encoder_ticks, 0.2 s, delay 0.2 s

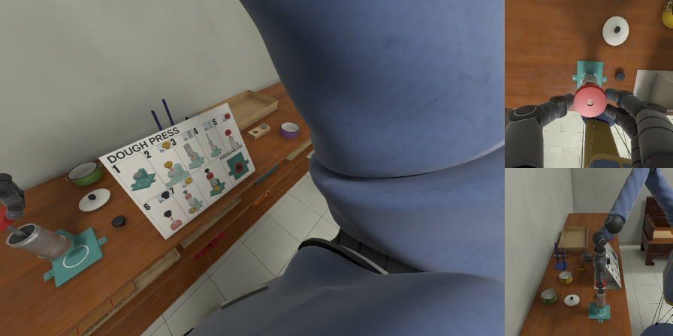R joints 147 -13 -117 100 -35 47 -69, 532 326 1044, 0 0 -100, 23 -97 0, 49, tips 0 -36 176, 15 36 178, -15 37 178. Torso joints 537. Base. Camera 123 -42 1353, 58 -36 -73, -52 -85 0
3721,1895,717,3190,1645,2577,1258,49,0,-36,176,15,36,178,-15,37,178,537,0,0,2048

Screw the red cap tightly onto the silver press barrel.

3693,1904,740,3193,1601,2554,1241,35,0,-21,172,15,22,175,-15,23,175,537,0,0,2048
